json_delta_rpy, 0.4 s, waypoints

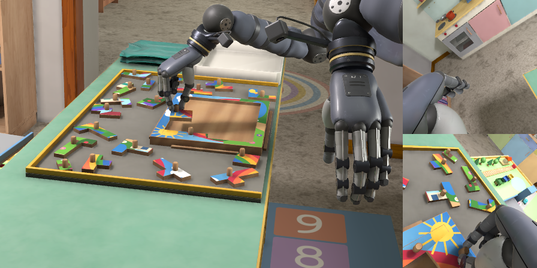R 464 -282 83, -1 3 -100, 99 14 0, 2, tips 15 32 124, 16 56 126, 6 44 71, -10 40 63, -21 39 57. L 360 430 231, 0 0 -100, -17 -99 0, 96, tips 15 12 123, 21 -106 124, 4 -106 125, -13 -107 122, -28 -104 102. Base. Camera 707 1186 595, -19 -91 -37, -98 19 5

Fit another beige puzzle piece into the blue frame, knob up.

{"right": {"position": {"x": 1.9, "y": -8.6, "z": -6.1}, "rotation": {"roll": -0.1, "pitch": -0.3, "yaw": -3.4}, "grip": 0.00, "thumb": {"thumb_x": 0.8, "thumb_y": 3.9, "thumb_z": -0.9}, "index": {"index_x": 0.4, "index_y": -4.4, "index_z": -1.0}, "middle": {"middle_x": 0.0, "middle_y": 0.0, "middle_z": -0.2}, "ring": {"ring_x": -0.1, "ring_y": 0.0, "ring_z": 0.1}, "little": {"little_x": 0.2, "little_y": 0.0, "little_z": 0.1}}, "left": {"position": {"x": -0.1, "y": 0.1, "z": 0.0}}}
